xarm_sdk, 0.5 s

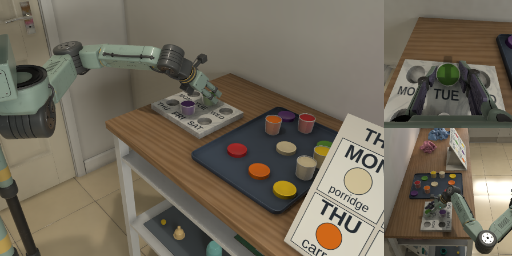R 789 145 56, 65 27 -71, 38 -92 0, 47. Base. Camera 293 -853 629, 33 77 -54, 92 -40 0
arm.set_servo_cartesian([789.5, 145.1, 56.5, 179.9, -45.0, 22.6])
arm.set_gripper_position(335)
base.move(0.0, 0.0, 0.0)

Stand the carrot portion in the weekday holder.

arm.set_servo_cartesian([789.5, 145.1, 55.5, 179.9, -45.0, 22.6])
arm.set_gripper_position(428)
base.move(-0.3, 0.2, 0.0)
